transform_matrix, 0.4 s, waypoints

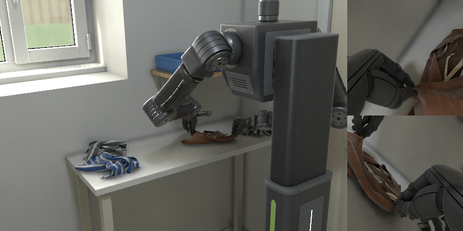R 412 -183 837, 50 1 -87, 87 0 50, 0, tips 13 37 105, 18 44 106, 3 40 106, -11 38 102, -24 40 92. L 536 -36 851, 15 -12 -98, -85 48 -19, 0, tips 13 -39 101, 18 -47 105, 3 -44 103, -11 -42 102, -24 -44 92. Base. Camera -828 902 1420, 82 -50 -29, -53 -85 -3
right matrix: -0.003 0.867 0.499 0.412 1.000 0.001 0.005 -0.183 0.004 0.499 -0.867 0.837; gripper: 0.000; thumb: 0.013 0.037 0.105; index: 0.018 0.044 0.106; middle: 0.003 0.040 0.106; ring: -0.011 0.038 0.102; little: -0.024 0.040 0.092
left matrix: -0.497 -0.854 0.153 0.536 -0.867 0.483 -0.122 -0.036 0.030 -0.193 -0.981 0.851; gripper: 0.000; thumb: 0.013 -0.039 0.101; index: 0.018 -0.047 0.105; middle: 0.003 -0.044 0.103; ring: -0.011 -0.042 0.102; little: -0.024 -0.044 0.092
base: 0.000 0.000 0.000

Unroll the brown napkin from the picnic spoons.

right matrix: -0.003 0.866 0.499 0.412 1.000 0.001 0.004 -0.183 0.003 0.499 -0.866 0.837; thumb: 0.018 0.073 0.081; index: 0.015 0.021 0.094; middle: 0.005 0.028 0.099; ring: -0.011 0.039 0.102; little: -0.023 0.040 0.092
left matrix: -0.442 -0.873 0.205 0.527 -0.897 0.421 -0.137 -0.030 0.033 -0.244 -0.969 0.859; thumb: 0.015 -0.050 0.096; index: 0.017 -0.035 0.100; middle: 0.003 -0.042 0.102; little: -0.024 -0.043 0.092
